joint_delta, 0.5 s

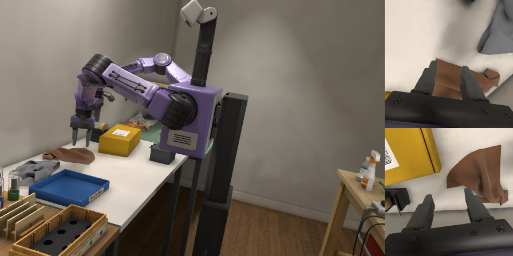R joints 123 25 39 81 -30 -77 50, 582 -201 172, 0 0 -100, -9 100 0, 58. L joints 111 4 51 77 -37 -73 7, 527 -1 112, -1 0 -100, 95 32 -1, 45. Torso joints 765. Base. Camera -146 1205 554, 15 -96 -22, -97 -19 17

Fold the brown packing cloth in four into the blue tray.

R464472498438514503511500 L396422517384450507376500 B500500500
